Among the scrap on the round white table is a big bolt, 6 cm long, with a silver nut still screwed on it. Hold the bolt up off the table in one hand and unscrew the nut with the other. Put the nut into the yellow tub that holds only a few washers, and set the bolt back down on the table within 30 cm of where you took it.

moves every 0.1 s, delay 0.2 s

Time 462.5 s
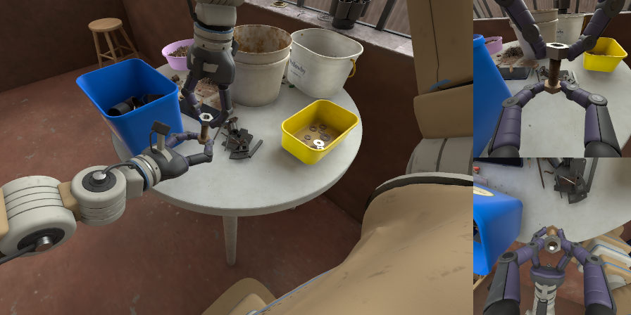C550 R483575340482598496590515460021t500481646i500519646e550495334 L479590338549531582586502448020t500519645i500483646e411539245

R500498498510443502500
R500498499510442502500
R501497499511442502500e498502501
R500497498511441502500
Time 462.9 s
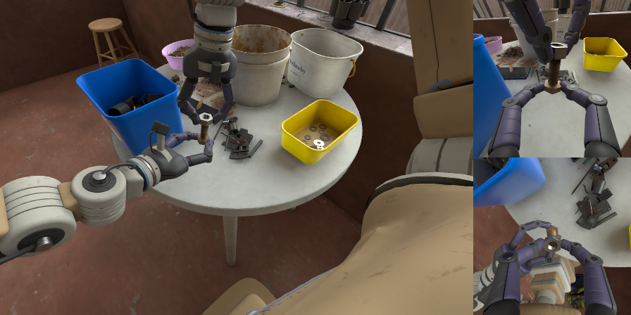C550 R483575340482598496590518540021t500481646i500519646e550496334 L479590338549531582586502448020t500519645i500483646e411539245

R500498498510444502500
R500498499510446502500
R500498498508457501500
R500498499504478500500
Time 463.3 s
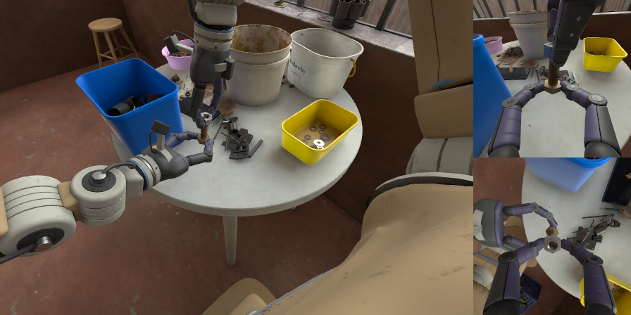C550 R483575340482598497531509595021t500481646i500519646e550495333 L479590338549531582586502448020t500519645i500483646e411539245

hold
hold
hold
Rt500507498i500490497
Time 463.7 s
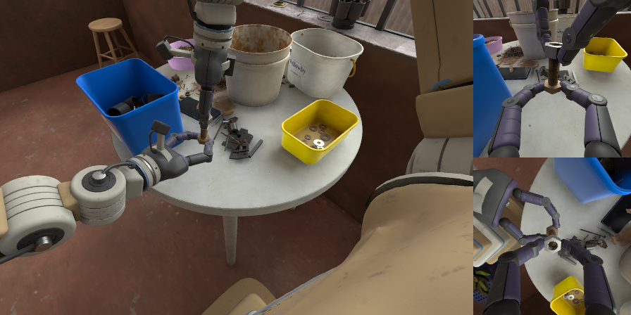C550 R483575340483598496502504600021t500481646i500519646e550494332 L479590338549531582586502448020t500519645i500483646e411539245

R500498498500502500500t500499500i500499500
R500498498499508500500t500498500i500502500
R500498498497515500500t500496500i500504500
R500498498495525499500t500492500i500509500
R501499499494535499500t500492500e498503502
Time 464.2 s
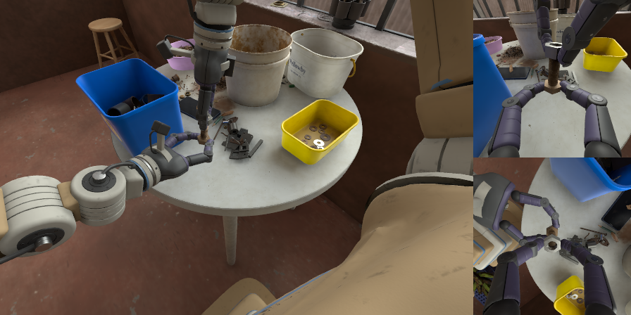C550 R483574340482598497510505599025t500479646i500521647e550494333 L479590338549531581586502448020t500519645i500483646e411539245

R500499499492546498500i500505500
R500498498491554498500t500498500
R500498498490557498500
R500499499490558498500
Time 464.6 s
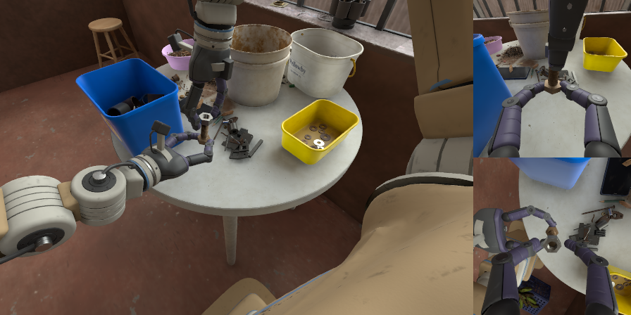C550 R483574340482598496559514580041t500471646i500528647e550495334 L479590338549531581586502448020t500519645i500483646e411539245

R500499499490557498500
R500498498490557498500e497504503
R500498498490558498500
R500498498490558498500
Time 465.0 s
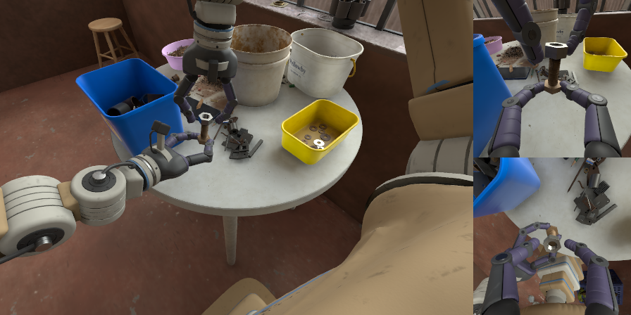C550 R483574340483598496598518508041t500471646i500528647e550498336 L479590338549531582586502448020t500519645i500483646e411539245

R500499499490558498500e497503502
R500499499490558498500e497500500
R500498498490558498500
R500499498490557498500e498502501
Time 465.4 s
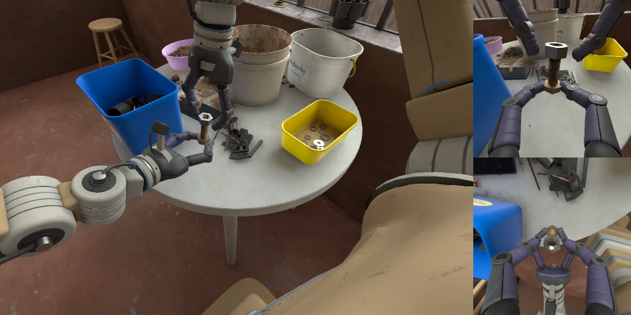C550 R483574340483598497572510432041t500471646i500528647e549500337 L479590338549531582586502448020t500519645i500483646e411539245

R500499499489558498500e498499499
R500498498490557498500
R501498498490558498500e498501501
R501499498490557498500e498500500
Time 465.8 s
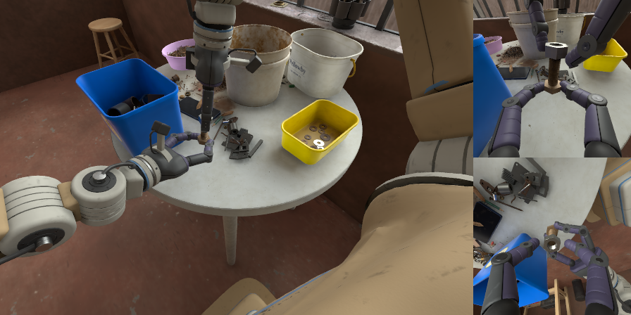C550 R483574340483598496500496400041t500471646i500528647e549500337 L479590338549531581586502448020t500519645i500483646e411539245

R500499499491551499500
R500499499492542499500
R500498499494531499500
R500498498496521499500e497498498
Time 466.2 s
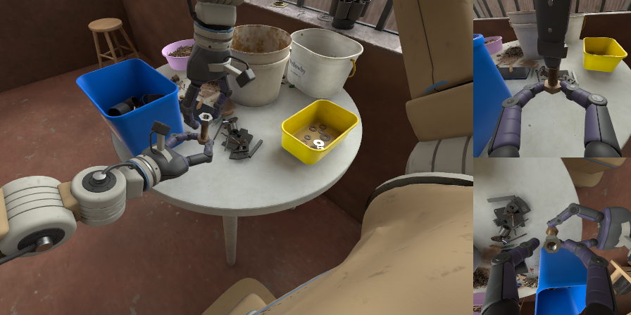C550 R483575340482598496431485429041t500471646i500528647e549500337 L479590338549531582586502448020t500519645i500483646e411539245

R500499498498511499500
hold
hold
hold
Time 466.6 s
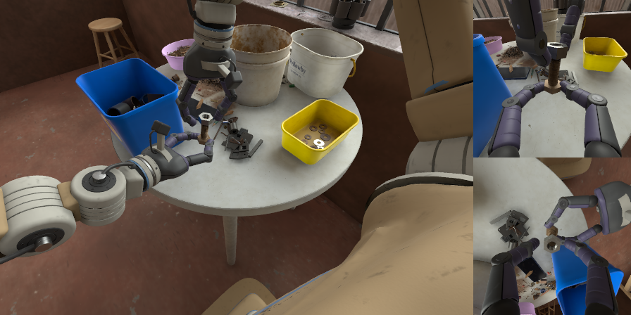C550 R483574340483598496415483451041t500471646i500528647e549500337 L479590338549531582586502448020t500519645i500483646e411539245

Rt500512500i500488500
hold
Rt500506500i500494500
Rt500505499i500492498
Rt500509496i500486494
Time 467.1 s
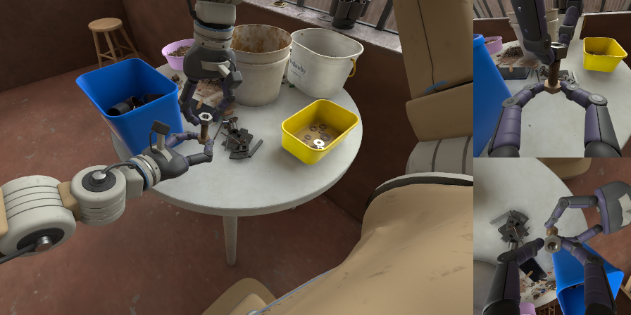C550 R483574340483598496415483450024t500480647i500521647e549500337 L479590338549531582586502448020t500519645i500483646e411539245

Rt500514494i500480491
R500498498501496501500i500481492
R500498498503489501500t500514495i500481493
R500498499504477501500t500513495
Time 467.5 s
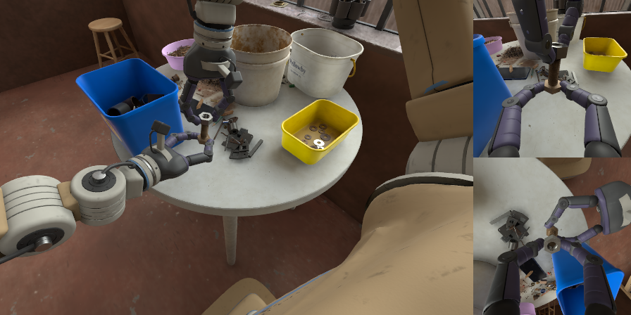C550 R483574340483598496415483450022t500481646i500519646e549500337 L479590338549531582586502448020t500519645i500483646e411539245

R500498499506465501500
R500498499508455502500e498494496
R500498498510447502500
R500497498510444502500
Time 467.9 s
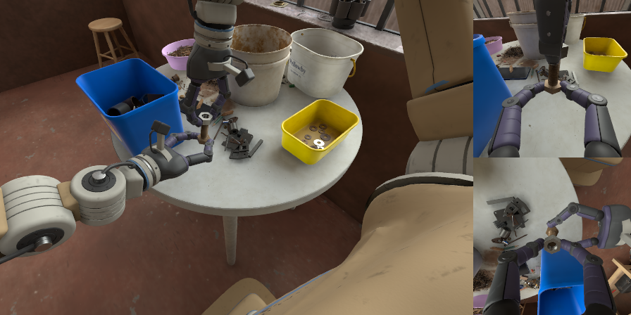C550 R483574340482598496440486421022t500481646i500519646e550500337 L479590338549531582586502448020t500519645i500483646e411539245

R500498498510443502500
R500498499510443502500e498493495
R500498499510443502500
R500497498511441503500e498499499
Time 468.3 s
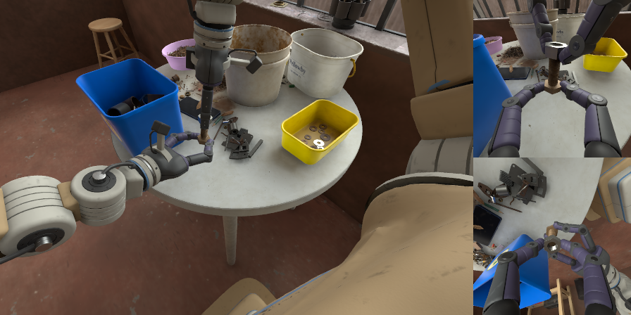C550 R483575340483598495515498401022t500481646i500519646e550497335 L479590338549531582586502448020t500519645i500483646e411539245

R500498498511442503500
R501498499510442502500e498501501
R500497499510442502500
R500498499510443502500
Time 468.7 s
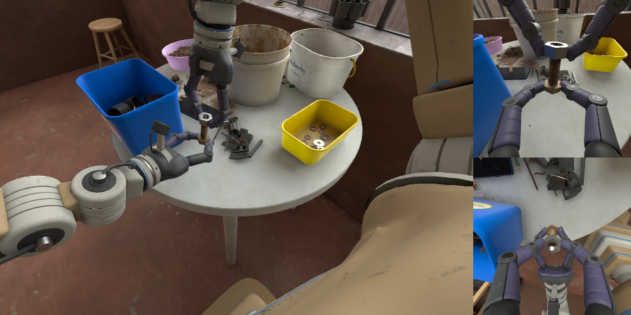C550 R483574340483598496583512445022t500481646i500519646e550496334 L479590338549531582586502448020t500519645i500483646e411539245

R500498498511443503500e498502501
R500497498510442503500
R501498498510443502500e498503502
R500497499511442502500
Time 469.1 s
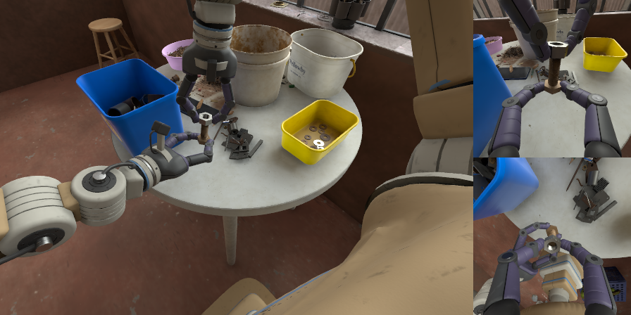C550 R483574340483598496595518525022t500481646i500519646e549495334 L479590338549531582586502448020t500519645i500483646e411539245

R500498498510443502500
R500497498509445502500e498501501
R500498498509448502500
R500498499507462502500
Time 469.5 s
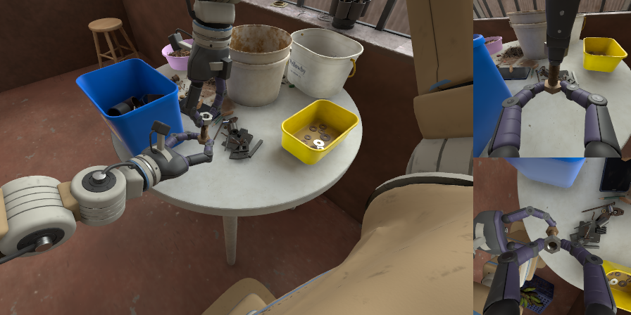C550 R483574340484599496545511588022t500481646i500519646e549495333 L479590338549531582586502448020t500519645i500483646e411539245

R500498499504480501500
Lt500479491i500532482
hold
hold
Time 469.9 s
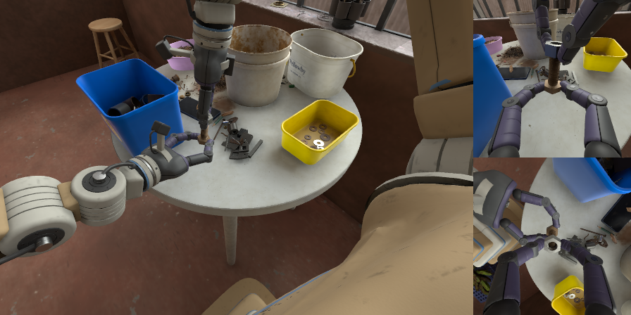C550 R483574340483599496503504600022t500481646i500519646e549495333 L479590338549531582586502448020t500519645i500483646e411539245

R501498498500501500500t500507498i500490497
R501498498499503500500t500501500i500499500
R500497498499508500500t500498500i500502500
R500498499498515499500t500496500i500504500
R500498499495526499500t500491500i500508500
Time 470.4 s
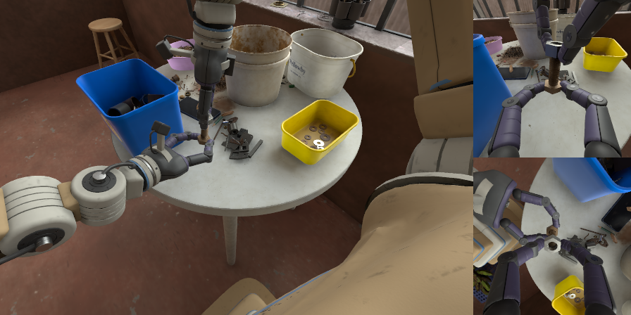C550 R483574340483598496505505600023t500480646i500520647e549495333 L479590338549531582586502448020t500519645i500483645e411539245

R500499498493538499500t500491500i500508500
R500499498492548498500t500495500i500505500
R500499498491554498500
R500498499490557498500
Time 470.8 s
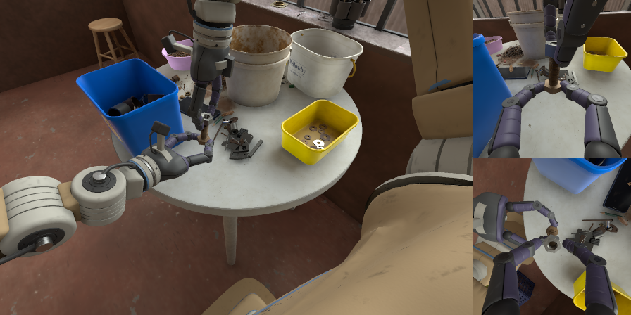C550 R483574340483598496539511591038t500472646i500527647e549496334 L479590338549531581586502448020t500519645i500483645e412540245

R501498499490558498500
R500499498490557498500e497505503
R500499498490558498500
R500499498490558497500e497499499
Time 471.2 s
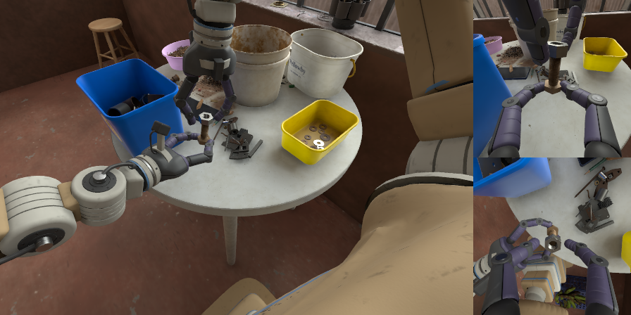C550 R483574340483598496592518535041t500471646i500528647e549500337 L479590338549531582586502448020t500519645i500483645e411539245

R500498498491557498500
R500498498491558498500e498498498
R501499499490558498500e498499499
R500499499490558498500
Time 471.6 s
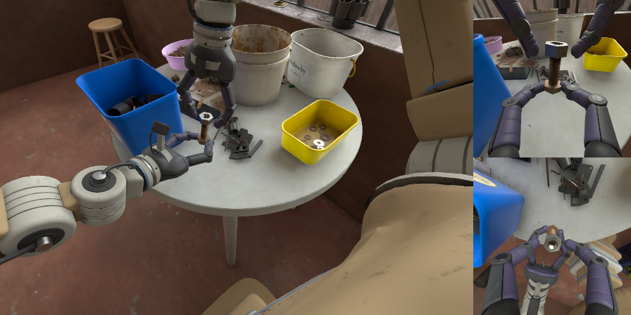C550 R483574340483598496588514454041t500471646i500528647e549500337 L479590338549531582586502448020t500519645i500483645e411539245

R499498498490558498500e497501501
R500499498490557498500e498500500
R500498498490558498500
R501498499490559498500e498501500
